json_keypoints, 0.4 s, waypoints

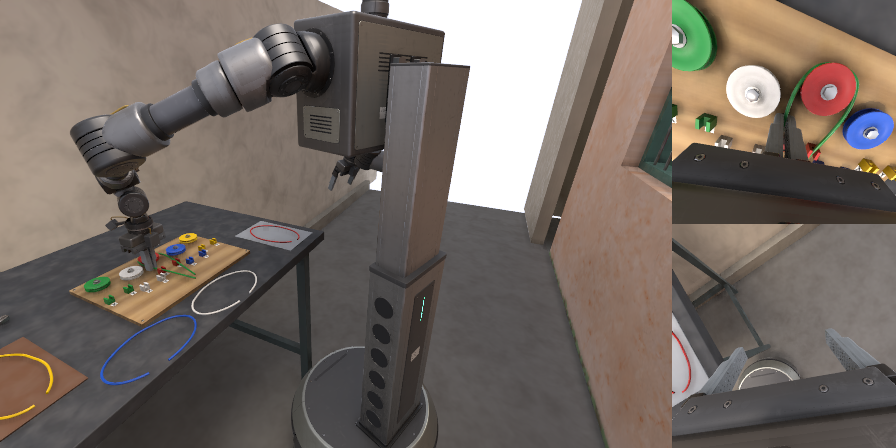R 407 -279 937, 42 0 -91, 0 -100 0, 110. L 476 482 831, 0 -1 -100, 43 -90 1, 4. Base. Camera -491 683 1353, 63 -66 -42, -72 -70 1
{"right": {"points": [356.3, -279.3, 1046.2, 407.4, -214.5, 937.5, 406.9, -344.5, 937.5]}, "left": {"points": [476.1, 482.5, 950.9, 481.4, 470.8, 831.0, 471.1, 492.5, 830.8]}, "base": [0.0, 0.0, 0.000]}

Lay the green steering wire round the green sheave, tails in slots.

{"right": {"points": [356.2, -279.0, 1046.3, 407.3, -214.2, 937.6, 406.8, -344.2, 937.7]}, "left": {"points": [489.9, 486.7, 956.1, 493.9, 477.7, 836.0, 485.9, 496.2, 836.1]}}
